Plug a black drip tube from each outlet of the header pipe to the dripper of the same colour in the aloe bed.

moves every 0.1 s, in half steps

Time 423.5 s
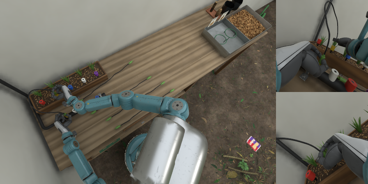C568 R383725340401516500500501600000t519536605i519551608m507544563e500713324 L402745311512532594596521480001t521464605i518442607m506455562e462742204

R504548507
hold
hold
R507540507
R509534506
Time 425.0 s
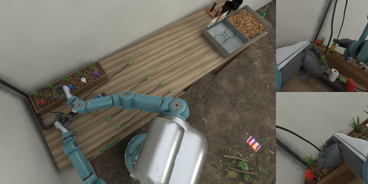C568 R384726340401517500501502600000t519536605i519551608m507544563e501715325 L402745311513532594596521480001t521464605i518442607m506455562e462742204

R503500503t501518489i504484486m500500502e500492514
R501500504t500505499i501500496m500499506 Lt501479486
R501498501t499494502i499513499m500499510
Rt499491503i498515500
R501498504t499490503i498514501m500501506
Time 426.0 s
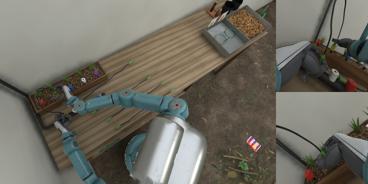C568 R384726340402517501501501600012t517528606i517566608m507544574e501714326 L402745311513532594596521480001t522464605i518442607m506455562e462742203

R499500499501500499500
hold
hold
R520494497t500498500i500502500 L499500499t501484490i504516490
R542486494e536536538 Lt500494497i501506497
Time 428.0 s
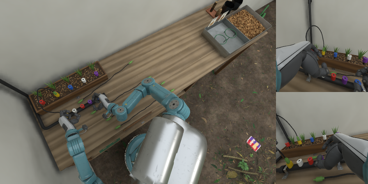C568 R446733324418556494483484597014t517526606i517567608m507544574e537730354 L423717306509566575591525467014t517474606i517433608m506456574e457738206

R506506497500500497500
hold
R499500499
B499501499
B494507490
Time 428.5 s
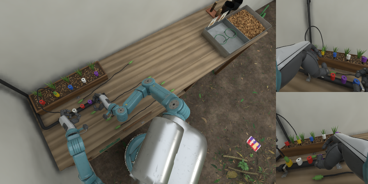C568 R447733324418557495483485597014t517526606i517567608m507544574e537730353 L424717307510566574591525466014t517474606i517433608m506456574e457737207

B485519474
B477531457
B471539447
B469542444
B471539448
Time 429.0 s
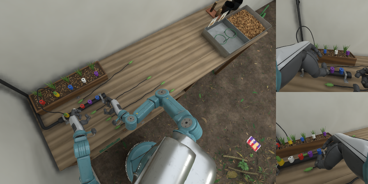C568 R466733318418557509500484599014t517526606i517567608m507544574e558730334 L440716305523566571583525450014t517474606i517433608m506456574e455737202

B477530458
B487518475
hold
hold
hold
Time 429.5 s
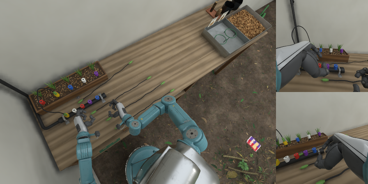C568 R472734316419557514507485599014t517526606i517567608m507544574e567730322 L446717304528566570580524445014t517474606i517433608m506456574e454737200

hold
hold
hold
hold
hold
R520500517503498491500 L506504500493502504500
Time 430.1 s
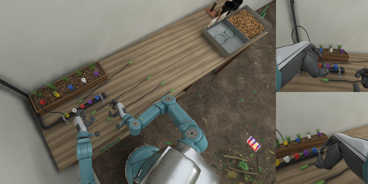C568 R472733316419557514506484599014t517526606i517567608m507544574e567730322 L446717304527567569580524445014t517474606i517433608m506456574e454737200

R542500535504494482500 L513508501487502510500
R560500553504490473500e567458540 L518508504482502513500
R572502561504488467500e581444543 L524512504478504517500
R577502567507488465500e590436537 L526514505473504519500
R580502569507488465500e591432530 L528516505472504520500
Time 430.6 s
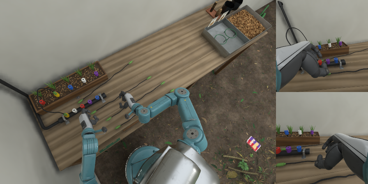C568 R490734331436576511492479597014t517526606i517567608m507544574e585719332 L451720305519582554575524438014t517474606i517433608m506456574e452733205

R580502569505488463500e589432520 L528516505472506520500e485464533
R580502569506488462500e584434511 L528518505469506520500e479454530
R579502568506488462500e578434503 L527516504471504522500e486456534
R580504567506488462500 L527518504471504522500
R582504565506486459500 L526516505472506520500
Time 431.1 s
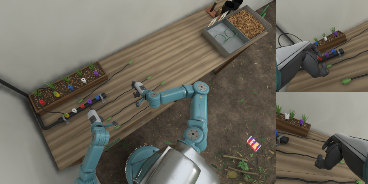C568 R512736349465593511474479594014t517526606i517567608m507544574e607701334 L458726305503596529567519429014t517474606i517433608m506456574e449723214

R580504564508486457500 L526516505471506519500e502460538
R580506561508486455500 L526516505471504519500e499450538
R581508557508486455500 L523516505471504522500e506456540
R584508554506486459500 L528520505471504522500
R587508551507488467500 L533526504472506520500
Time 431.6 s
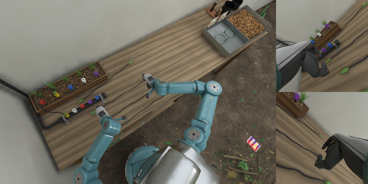C568 R536738365501599515455487588014t517526606i517567608m507544574e619691331 L464731305486599503561511422014t517474606i517433608m506456574e451713224

R593510545505490472500 L531528505472506520500
R595514537505492472500 L528528505472504520500e528472541
R597516524505490466500 L524526504472504520500e522462538
R594518513505488463500 L518524504475504517500e520460531
R579520507505490469500 L514526503483504512500e516470521
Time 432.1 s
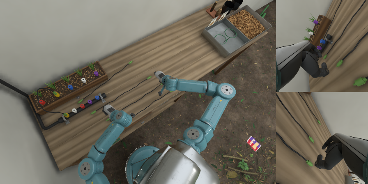C568 R561742373527594521444497583014t517526606i517567608m507544574e630682323 L470738306469593480557501418014t517474606i517433608m506456574e458706234

R559522505504492479500 L510530501490502507500e507482513
R537530502503496489500 L504532501e503492506
R518534501 L501526501e500498500
R507522501 L500514500e499498499
L501506499
